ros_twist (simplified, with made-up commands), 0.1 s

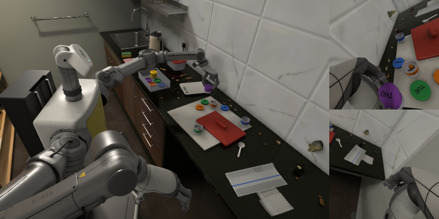R 402 -379 316, 0 0 -100, 100 0 0, 104, tips 9 -10 133, 25 112 135, 6 113 135, -11 113 131. L 732 567 107, 1 -2 -100, -89 45 -2, 48, tips 13 -16 134, 26 -81 135, 6 -79 135, -11 -47 60. Base. Camera 389 -676 855, 3 79 -61, 100 0 4

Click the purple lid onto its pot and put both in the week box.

right_twist: {linear: {x: 0.000, y: 0.000, z: 0.000}, angular: {x: 0.00, y: 0.00, z: 0.00}}
right_gripper: {position: 0.104}
right_thumb: {thumb_x: 0.000, thumb_y: 0.000, thumb_z: 0.000}
right_index: {index_x: 0.000, index_y: 0.000, index_z: 0.000}
right_middle: {middle_x: 0.000, middle_y: 0.000, middle_z: 0.000}
right_ring: {ring_x: 0.000, ring_y: 0.000, ring_z: 0.000}
left_twist: {linear: {x: -0.200, y: 0.107, z: 0.042}, angular: {x: 0.01, y: 0.05, z: 0.26}}
left_gripper: {position: 0.033}
left_thumb: {thumb_x: 0.000, thumb_y: 0.000, thumb_z: 0.000}
left_index: {index_x: 0.000, index_y: 0.000, index_z: 0.000}
left_middle: {middle_x: 0.000, middle_y: 0.000, middle_z: 0.000}
left_ring: {ring_x: 0.000, ring_y: 0.000, ring_z: 0.000}
cmd_vel: {linear: {x: 0.000, y: 0.000}, angular: {z: 0.00}}
